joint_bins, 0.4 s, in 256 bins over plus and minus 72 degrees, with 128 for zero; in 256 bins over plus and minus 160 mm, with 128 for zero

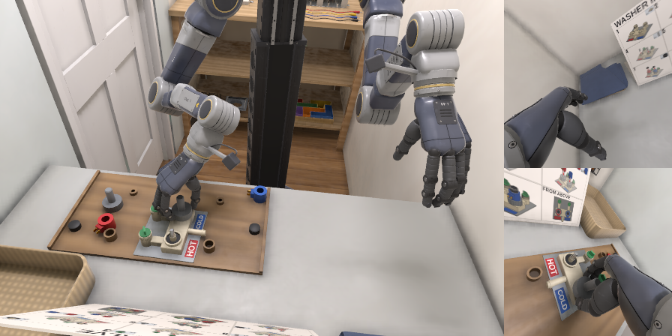R joints 74 29 -87 107 -8 -102 80, 421 -336 53, 1 1 -100, 39 -92 0, 39, tips 17 18 125, 24 73 125, 6 72 125, -10 43 56, -22 42 51. L joints -14 51 -2 89 -7 -103 11, 582 81 257, 2 -1 -100, -100 2 -2, 96, tips 15 12 123, 21 -106 124, 4 -106 125, -13 -107 122, -28 -104 102. Torso joints 603. Base. Camera 965 -286 657, -73 15 -67, 17 99 4

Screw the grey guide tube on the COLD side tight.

128 128 128 128 129 128 127 108 128 119 129 129 134 129 128 132 129 128 128 128 128 128 128 128 128 128 128 128 128 128 255 128 128 128 128 128 128 128 128 128 128 128 128 128 128 128 128 128 128 128
